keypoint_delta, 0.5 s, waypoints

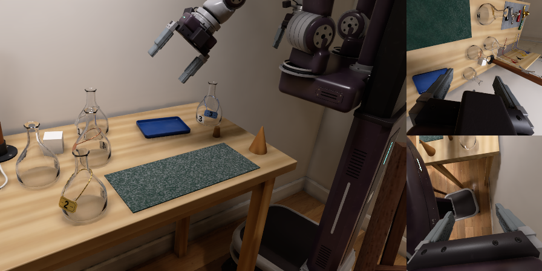R 349 250 1317, -28 91 -31, -67 5 74, 94. L -63 226 817, -60 77 -23, -73 -64 -25, 94. Base. Camera 477, 4 45 89, 100 -10 0

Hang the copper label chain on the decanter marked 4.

done
